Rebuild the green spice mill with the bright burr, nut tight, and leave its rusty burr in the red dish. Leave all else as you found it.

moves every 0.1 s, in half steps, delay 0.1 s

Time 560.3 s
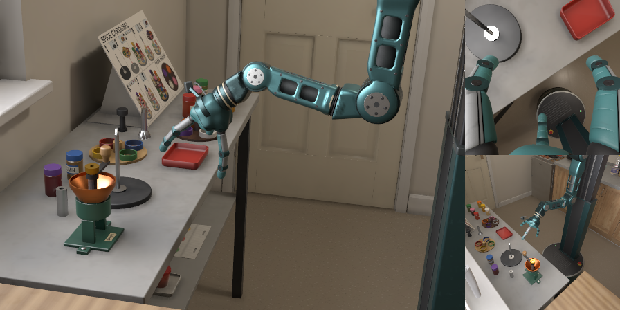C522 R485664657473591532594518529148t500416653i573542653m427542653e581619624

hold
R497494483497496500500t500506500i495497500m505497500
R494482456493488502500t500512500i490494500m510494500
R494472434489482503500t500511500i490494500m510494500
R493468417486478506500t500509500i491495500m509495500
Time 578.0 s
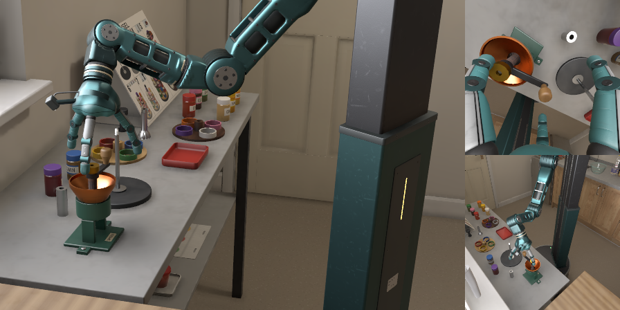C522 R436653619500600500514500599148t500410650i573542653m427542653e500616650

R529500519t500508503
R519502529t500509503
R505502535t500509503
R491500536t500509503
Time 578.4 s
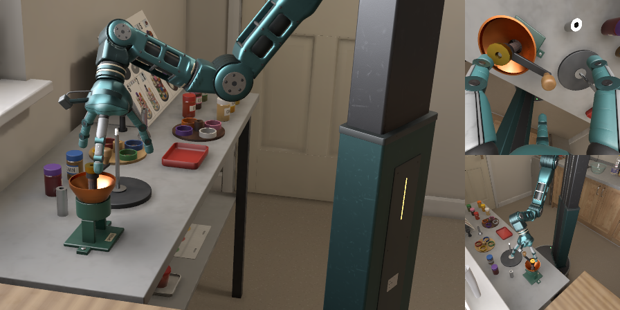C522 R440653622500600500512500599148t500413651i573542653m427542653e503619652

R477500528t500508503
R464500518
R456502506
R460506493t500499500
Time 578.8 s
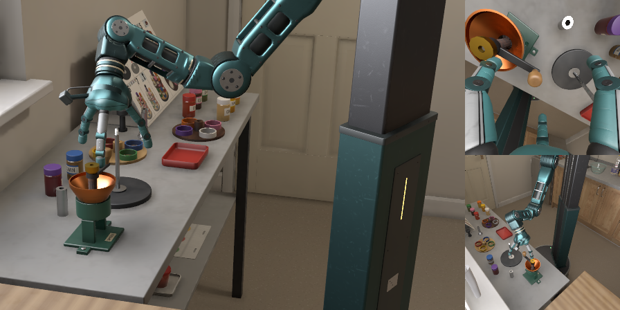C522 R435652627500600500512500599148t500422655i573542653m427542653e498616653

R474502481t500497499
R488498475t500495499
R502496474t500495498
R515498475t500493498
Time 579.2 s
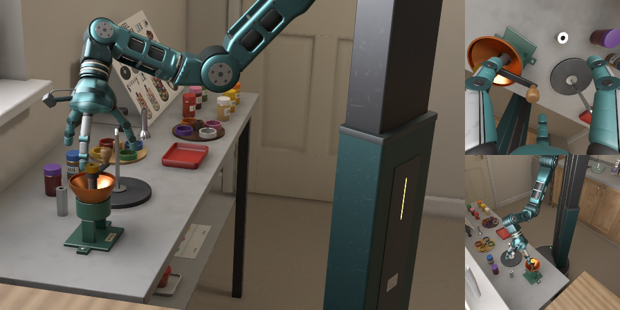C522 R430653623500600500513500599148t500423655i573542653m427542653e495613651

R526500478t500491497
R535500483t500490496
R545498490t500492497
R547496503t500499499
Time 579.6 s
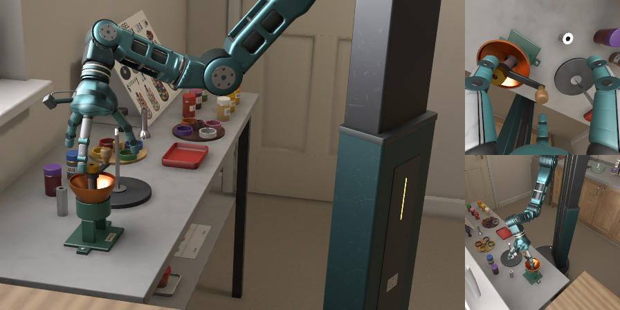C522 R434653619500600500515500599148t500410650i573542653m427542653e499616650

R533498517t500503501
R516500526t500505502
R500504530t500505502
R488502530t500506503
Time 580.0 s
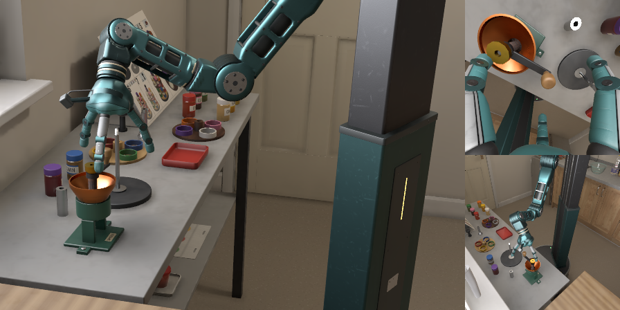C522 R440652622500600500512500599148t500410650i573542653m427542653e503619652

R478500526t500508503
R465500520t500509504
R454500511t500508503
R445500503t500508503
